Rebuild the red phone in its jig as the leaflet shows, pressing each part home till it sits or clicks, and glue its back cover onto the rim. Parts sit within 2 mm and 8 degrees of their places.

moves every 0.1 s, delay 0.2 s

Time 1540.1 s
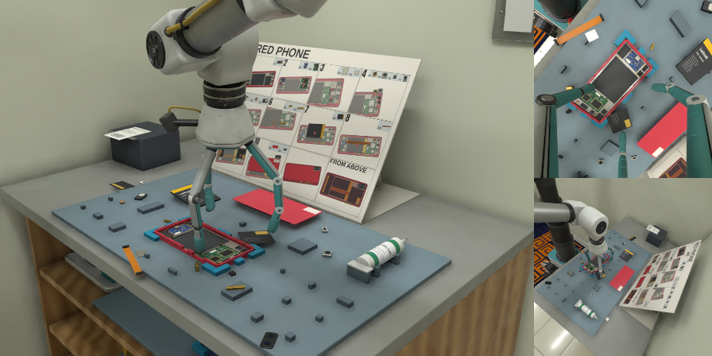C520 R487594446498599512553491584123t500433700i559534700m440534699e515486356

R500509498500504500500
hold
hold
hold
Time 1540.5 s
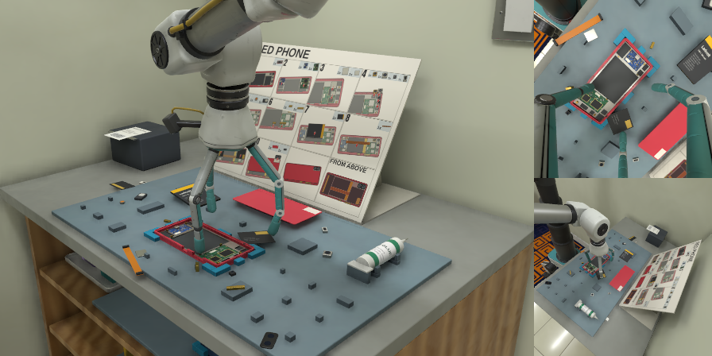C520 R487595446496599510555493583124t500432699i559534700m440534699e514486357

hold
hold
hold
Rt500499501
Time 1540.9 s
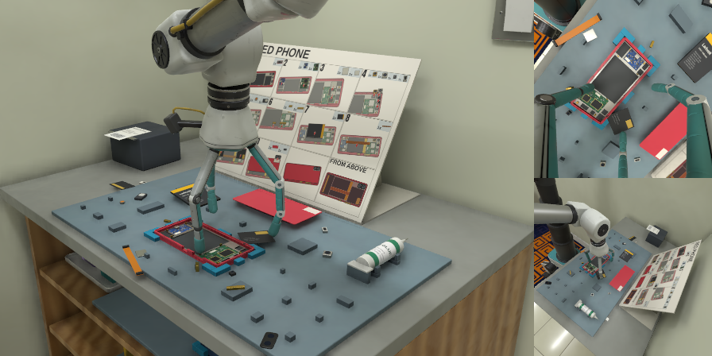C520 R487595446496599510556494583124t500432699i559534700m440534699e514486357

hold
Rt500498501
hold
hold
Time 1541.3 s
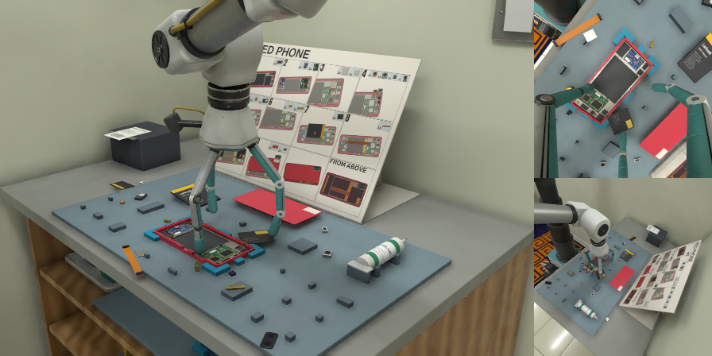C520 R487595446496599510556494583124t500432699i559534700m440534699e514486358

hold
hold
Rt500498500
hold
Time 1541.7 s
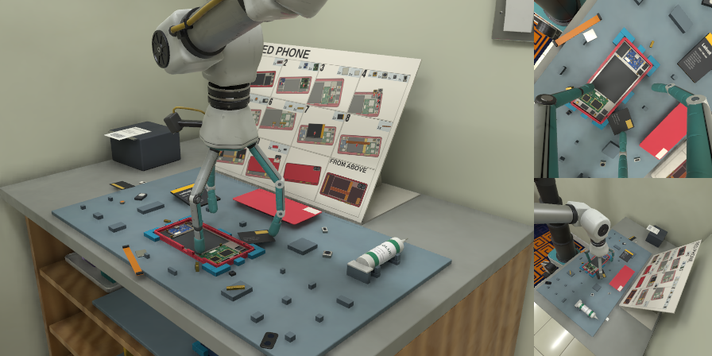C520 R487595446496599510556494583124t500432700i559534700m440534699e514486358

hold
hold
hold
hold
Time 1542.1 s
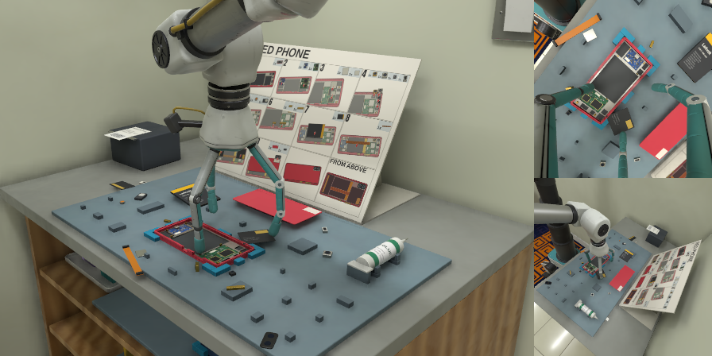C520 R487595446496599510556494583124t500432699i559534700m440534699e514486358

R497504498502500498500
R496499499502498498500
R495496499503497498500
R496496499503497498500
Rt500501500
